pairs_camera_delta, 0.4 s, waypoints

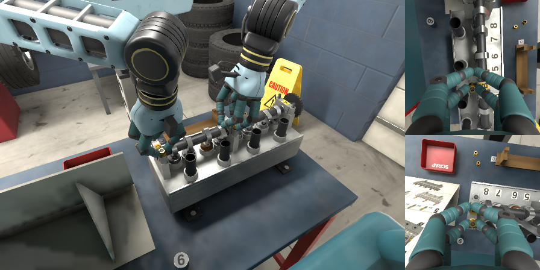R -93 16 458, -17 56 81, 81 -39 44, 0, tips 19 -9 129, 19 5 128, -19 13 130, -19 -12 131. L 63 -28 509, -26 80 54, -41 -60 69, 0, tips 19 8 128, 19 -5 127, -19 -13 130, -19 12 131. Base. Camera 509, 0 -75 -66

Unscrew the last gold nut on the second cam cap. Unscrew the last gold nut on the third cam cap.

R: position x=-6 y=+8 z=-10 rotation rx=+0.0 ry=-40.0 rz=-35.7 thumb thumb_x=+0 thumb_y=+10 thumb_z=-5 index index_x=+0 index_y=-14 index_z=-9 middle middle_x=+0 middle_y=-23 middle_z=-12 ring ring_x=+0 ring_y=+24 ring_z=-13 | L: position x=+13 y=+6 z=-7 rotation rx=+0.0 ry=-43.2 rz=-37.9 thumb thumb_x=+0 thumb_y=-7 thumb_z=-4 index index_x=+0 index_y=+10 index_z=-6 middle middle_x=+0 middle_y=+18 middle_z=-9 ring ring_x=+0 ring_y=-19 ring_z=-10 | base forward=+0 left=+0 turn_left=+0.0
